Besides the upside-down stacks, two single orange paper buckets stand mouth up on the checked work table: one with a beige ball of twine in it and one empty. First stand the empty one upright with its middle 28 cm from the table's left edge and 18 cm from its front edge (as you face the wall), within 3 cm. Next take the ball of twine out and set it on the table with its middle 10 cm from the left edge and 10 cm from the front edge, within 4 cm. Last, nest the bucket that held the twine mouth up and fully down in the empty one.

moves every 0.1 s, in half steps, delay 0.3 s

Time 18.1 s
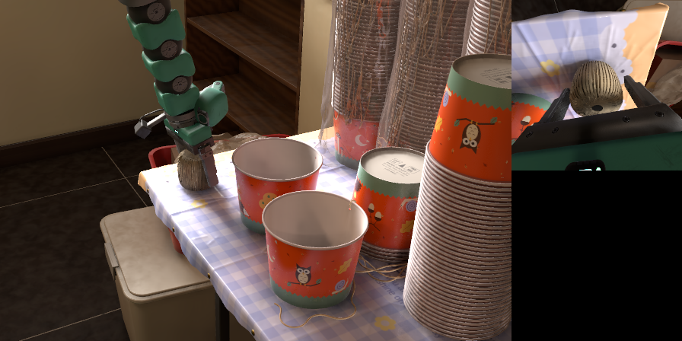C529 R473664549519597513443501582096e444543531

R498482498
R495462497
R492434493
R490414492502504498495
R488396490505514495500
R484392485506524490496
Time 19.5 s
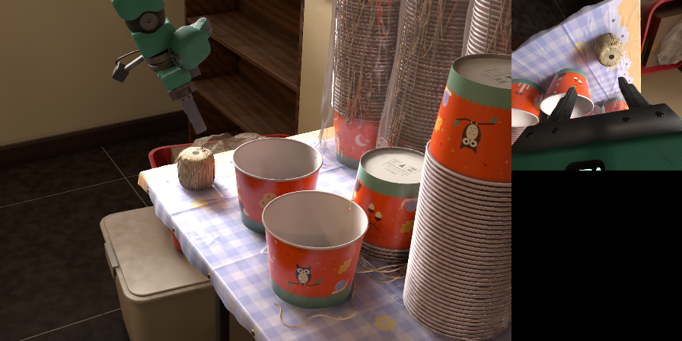C529 R473627533536592515471496595077e422514513

R546494392507532486500
R546494392509534486495
R546496392509534486500
R548496391509534486495e524516415
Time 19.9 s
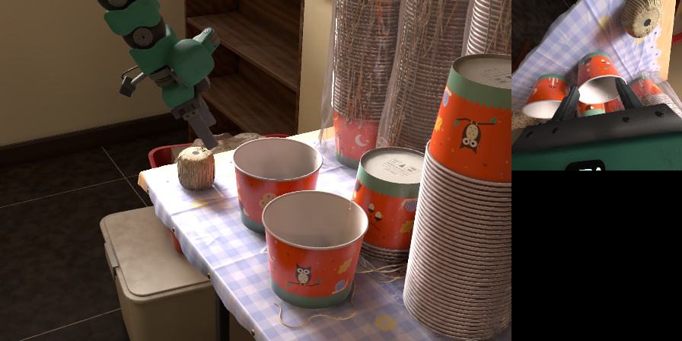C529 R482625511547587512492491599067e426514497

R546500392507532486500
R547502389509532484495
R546506392509532484500
R546508392509534486495
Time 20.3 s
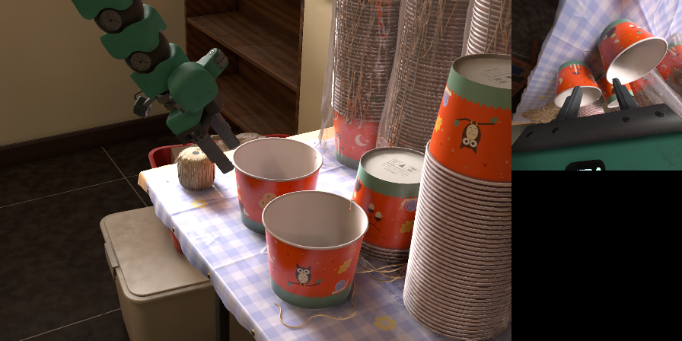C529 R492624489558582506514483598057e430516479

R543512398507532486500
R539514405507528486500
R529512426506522489500
R517510449503514493500
